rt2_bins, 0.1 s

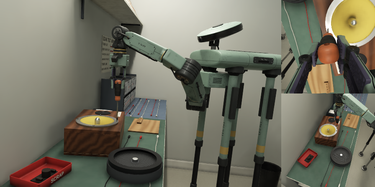R 701 91 319, 0 1 -100, 89 -46 0, 31. Base. Camera 876 1234 462, -24 -96 -15, -97 24 7

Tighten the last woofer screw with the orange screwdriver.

0 128 128 129 128 129 85 255 128 128 128
